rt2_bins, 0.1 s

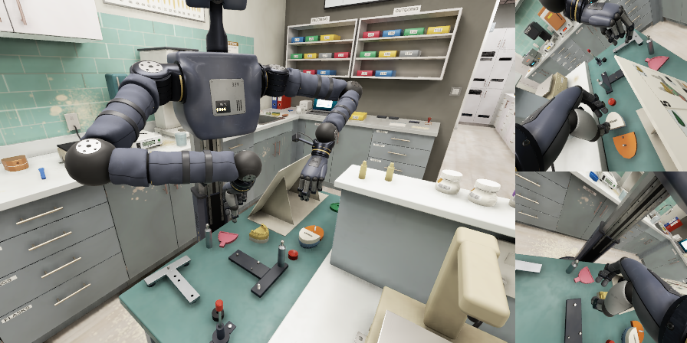R 311 -100 160, 1 0 -100, -98 22 -1, 28, tips 15 25 124, 23 68 125, 6 68 126, -10 40 66, -22 39 60. L 358 161 171, 0 0 -100, -44 90 0, 16, tips 15 -31 124, 24 -62 126, 7 -62 126, -10 -40 66, -21 -39 59. Base. Camera 867 -377 566, -77 51 -39, 55 84 1

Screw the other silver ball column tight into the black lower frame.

0 114 119 124 129 127 144 180 128 128 128 128 128 128 128 128 128 128 128 128 128 128 128 128 128 128 128 128 128 211 128 128 128 128 128 128 128 128 128 128 128 128 128 128 128 128 128 128
